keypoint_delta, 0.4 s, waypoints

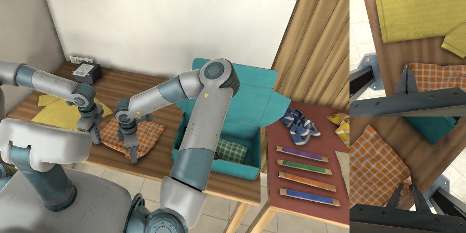R -147 820 586, 1 100 -1, 28 -1 -96, 36. L -318 820 666, 0 100 -1, 24 1 97, 2. Base. Camera 840, 2 70 71, 100 -3 0

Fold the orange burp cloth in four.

R500500499499500500499499500 L500504500499500496501500504 B500500500
